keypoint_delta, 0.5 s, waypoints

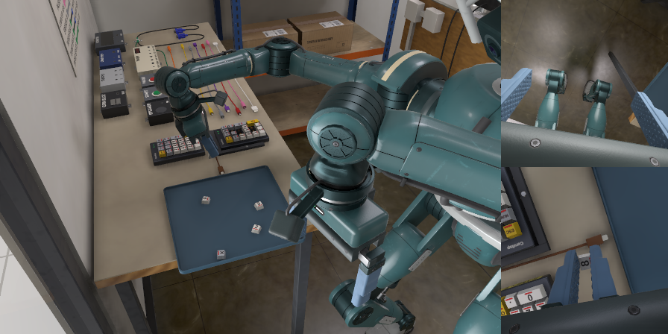R -118 602 796, 33 94 5, 18 -1 -98, 14. L 82 419 313, 0 100 0, -53 0 85, 110. Base. Camera 1465, -2 64 77, 100 4 0

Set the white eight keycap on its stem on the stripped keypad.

R566500549427500539469500585 L500500500 B499500500
